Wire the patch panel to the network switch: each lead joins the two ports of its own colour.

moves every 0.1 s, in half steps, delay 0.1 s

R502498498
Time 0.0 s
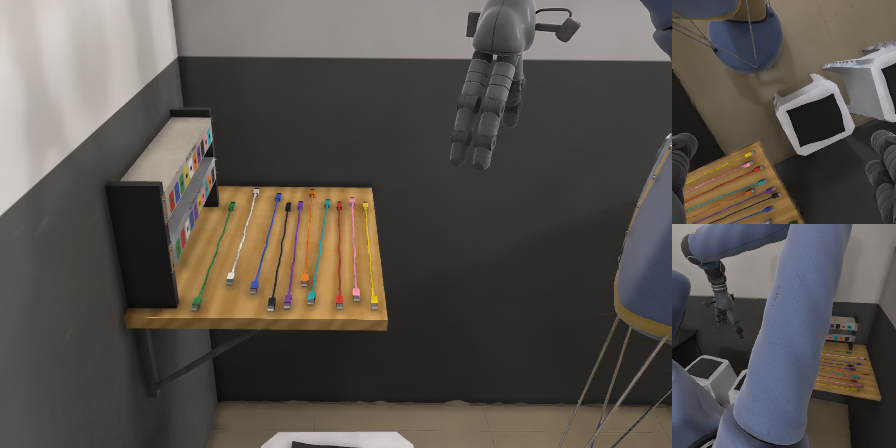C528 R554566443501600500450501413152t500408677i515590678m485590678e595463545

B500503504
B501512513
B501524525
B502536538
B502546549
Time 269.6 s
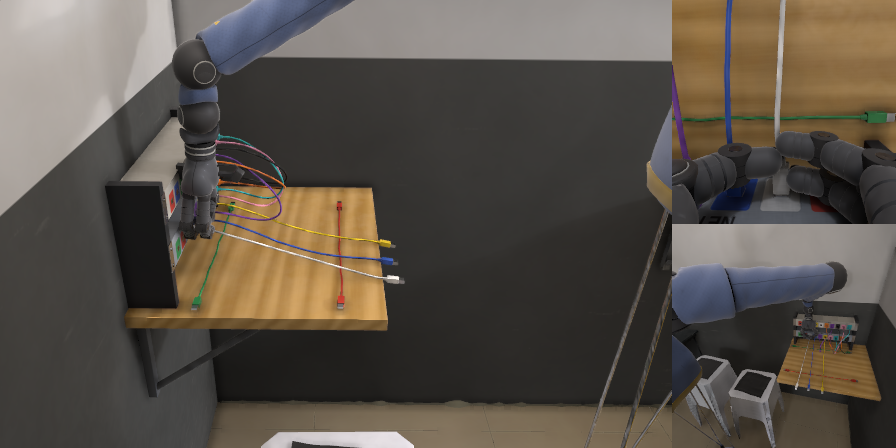C528 R430651524494600504491504400000t500487659i515503660m485513660e526513551

R501494496500498496500
R501494496
hold
R501494494500498500500
hold
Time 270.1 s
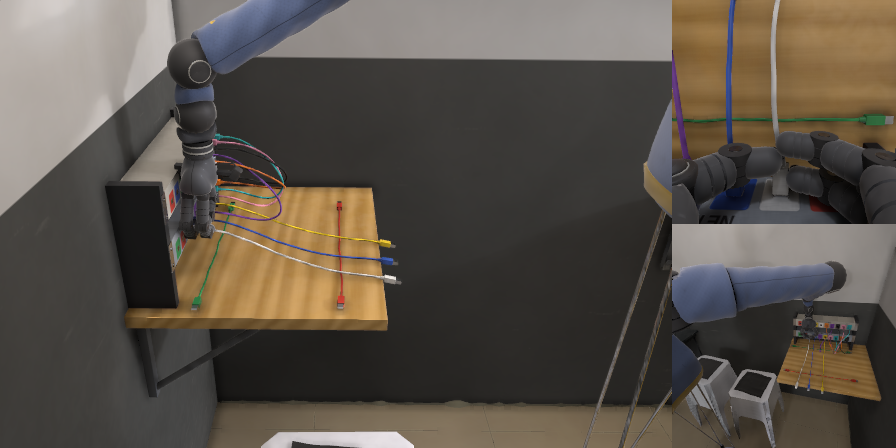C528 R430650524495600504492504400000t500487659i515503660m485513661e526513551

R503496496t500518488i500486491m500484491
R514496498500498500500t500515491i500488493m500486493
R524496499500494500500t500513492i500490494m500488494
R531496504500482498500t500512493i500491494m500489495
R531494510500472498500t500511493i500492494m500491495e509490511
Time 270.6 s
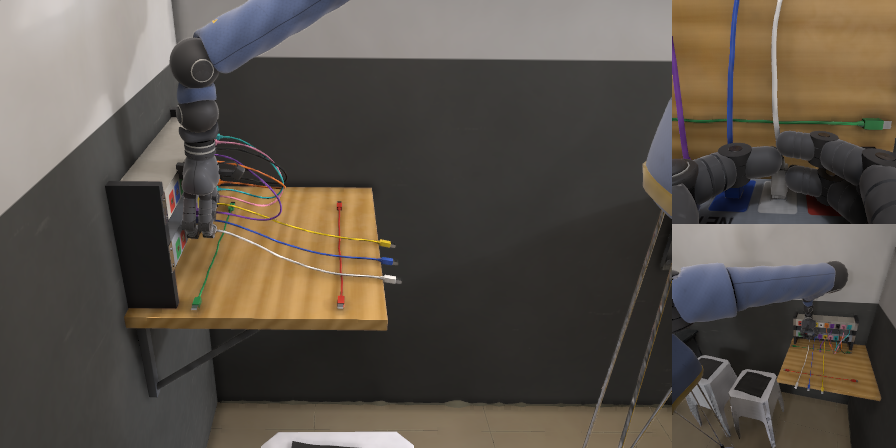C528 R432650525496600504498504400000t500486659i515503661m485512661e527512553

R521492507500478500500t500510494i500492495m500492496
Ri500493495
R502498498t500509494
Rt500509495i500493496
Ri500494496m500493497
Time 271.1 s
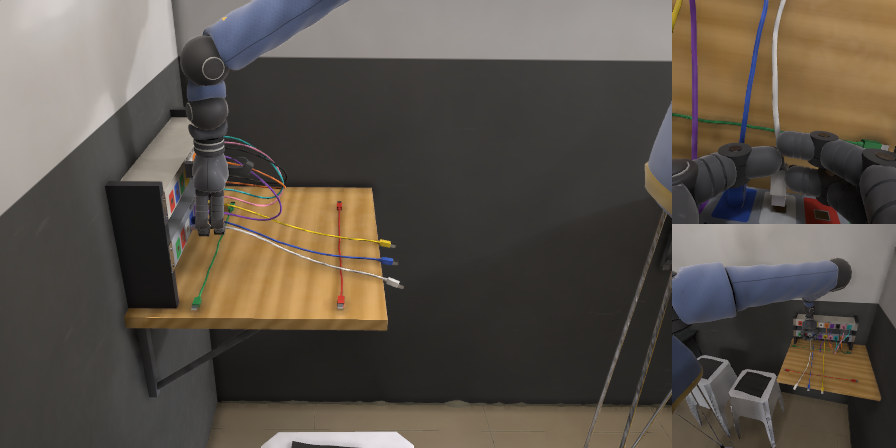C528 R435650526495600503508504400000t500486659i515503661m485512661e529510554

hold
Rt500508495i500495496m500494497
R506494497t500505497i500496498m500495498
hold
Ri500497498m500496498
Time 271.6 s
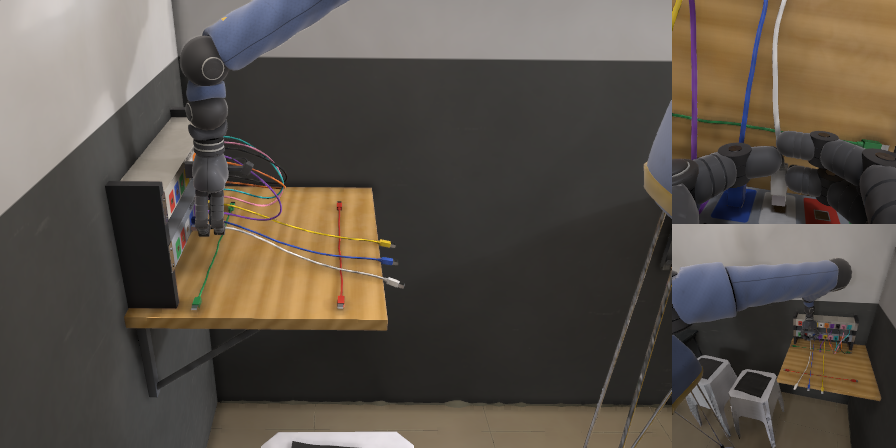C528 R435650526495600503508504400000t500486660i515503661m485512661e529510555

hold
R502496498
R500496498502498502500
R498496496509494507500
R496498497511492509500
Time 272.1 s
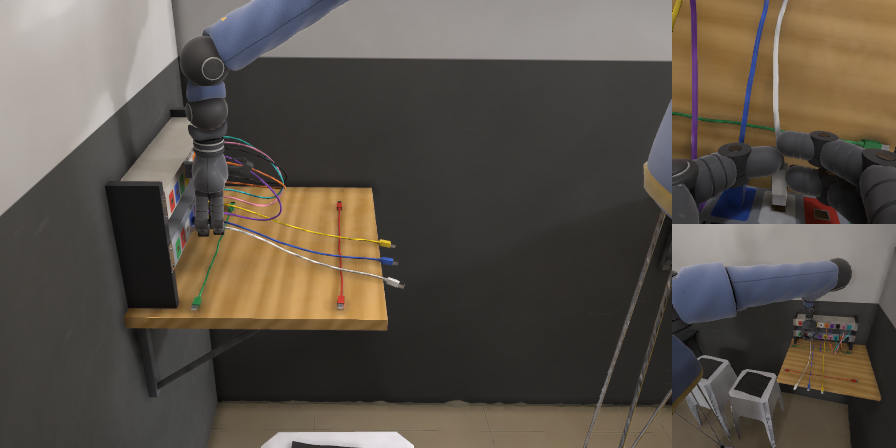C528 R434650526493600506510506401000t500486660i515503661m485512661e529509555

R494498497
R494498499502500502500
R498498500502502500500
R500496498502506500500
R497496494500514500500
